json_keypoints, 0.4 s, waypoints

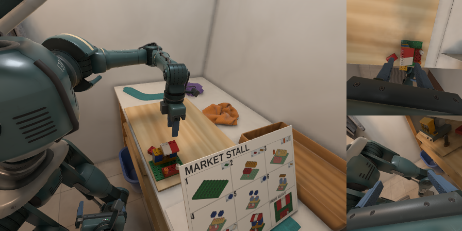R 191 -40 781, -48 77 -42, 87 36 -35, 110. L 401 167 977, 3 -2 -100, 37 -93 3, 50. Base. Camera 413 -305 1361, -2 82 -57, 99 8 8
{"right": {"points": [249.0, -132.4, 831.5, 134.4, -63.6, 803.6, 247.1, -17.3, 758.2]}, "left": {"points": [397.7, 169.4, 1097.2, 414.2, 135.0, 978.2, 388.7, 199.8, 976.3]}, "base": [0.0, 0.0, 0.000]}

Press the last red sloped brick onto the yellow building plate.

{"right": {"points": [249.0, -132.2, 831.5, 134.5, -63.5, 803.5, 247.2, -17.2, 758.1]}, "left": {"points": [344.9, 186.5, 1053.0, 353.8, 147.0, 934.8, 358.9, 216.5, 932.5]}, "base": [0.1, -0.1, 0.000]}
